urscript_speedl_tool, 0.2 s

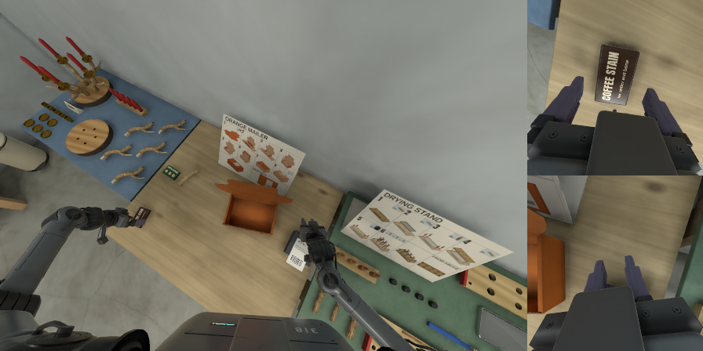R 194 801 88, 4 84 54, 100 0 -6, 30. L -629 871 114, 5 99 13, 94 0 -33, 90. Base. Camera 920, 0 93 36, 100 0 0

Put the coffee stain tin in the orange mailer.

speedl(in_tool([0.000, 0.000, 0.000, 0.00, 0.00, 0.00]), a=5) # right
rq_move(174) # right
speedl(in_tool([-0.020, -0.001, 0.115, 0.00, 0.00, 0.00]), a=5) # left
rq_move(43) # left
set_base([0.000, 0.000, 0.00])
